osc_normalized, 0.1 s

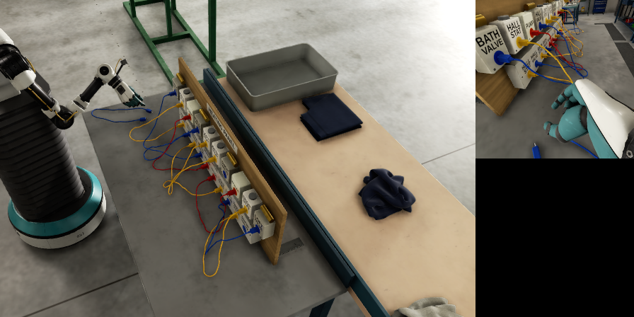R 471 -417 123, 61 -22 -76, -33 -94 0, 15, tips 15 26 124, 15 69 126, 7 43 74, -10 40 66, -22 39 59. Base. Camera -335 -1964 1506, 48 50 -72, 75 -66 4

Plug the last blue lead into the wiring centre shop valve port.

[-0.053, 0.018, -0.106, 0.001, 0.000, -0.037, 0.69, 0.000, 0.000, 0.000, 0.000, 0.000, 0.000, 0.000, 0.000, 0.000, 0.000, 0.000, 0.000, 0.000, 0.000, 0.000, 0.000, 0.000, 0.000]
